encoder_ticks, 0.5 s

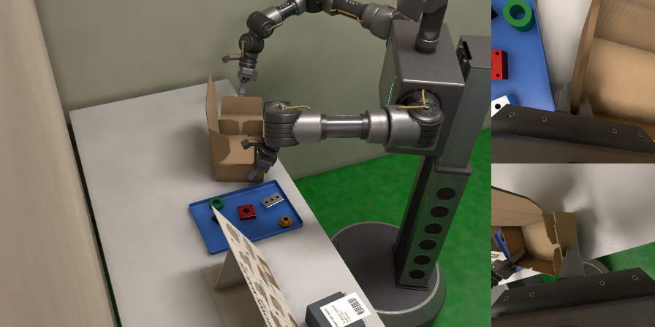R joints 93 38 -110 82 -45 20 -49, 628 -220 111, 13 49 -86, 19 -87 -46, 0. L joints 91 12 -118 102 -66 -29 6, 548 116 34, 40 5 -91, 11 -99 0, 9. Torso joints 713. Base. Camera 413 1512 1370, 8 -73 -68, -99 -12 1
3111,2480,794,2980,1539,2270,1496,0,3082,2181,710,3212,1300,1723,2120,9,713,0,0,2048

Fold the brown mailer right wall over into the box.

3195,2280,778,3035,1357,2098,1714,0,3082,2181,712,3212,1304,1723,2116,0,713,0,0,2048
